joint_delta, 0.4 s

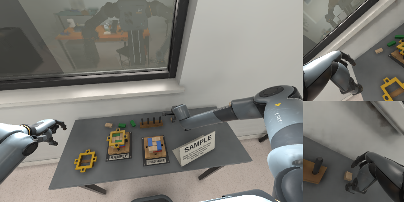R joints 67 57 -113 95 20 -45 117, 591 -229 839, -1 0 -100, 96 -27 0, 32, tips 17 13 124, 27 80 125, 6 44 75, -13 40 67. L joints -24 59 7 130 43 -60 27, 454 396 998, 0 -1 -100, -100 1 0, 41, tips 17 -7 123, 27 -85 125, 6 -44 74, -13 -40 67. Torso joints 761. Base. Camera 129 -10 1517, 68 -9 -72, -13 -99 0

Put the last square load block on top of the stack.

R489477489462489518519475t500517500i498481500m500500500r500500500 L497507500501502505505499t500500500i499500500m500500500r500500499
